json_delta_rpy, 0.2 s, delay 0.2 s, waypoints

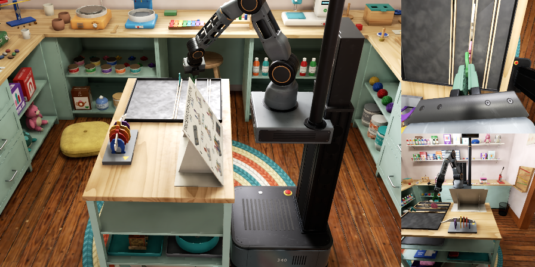R 444 -200 972, 10 -43 -90, -97 -24 0, 5. Base. Camera 363 1639 1879, 2 -83 -56, -100 -2 -1

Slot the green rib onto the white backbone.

{"arm": {"position": {"x": 41.7, "y": 23.2, "z": 18.5}, "rotation": {"roll": 0.2, "pitch": 0.3, "yaw": 9.0}, "grip": 0.03}}
